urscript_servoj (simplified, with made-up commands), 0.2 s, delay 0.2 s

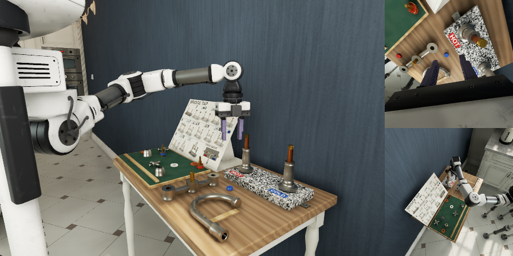R joints -19 106 84 91 74 95 62, 716 -251 176, 0 0 -100, 71 -71 0, 47. Torso joints 536. Base. Camera -14 -577 372, 81 55 -20, 56 -83 -1
servoj([-0.3358, 1.8415, 1.4711, 1.5802, 1.2951, 1.6614, 1.0833])
rq_move(147)
set_torso([0.536])
set_base([0.000, 0.000, 0.0000])

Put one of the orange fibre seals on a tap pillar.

servoj([-0.5618, 1.8041, 1.4633, 1.6640, 1.3219, 1.6560, 1.2286])
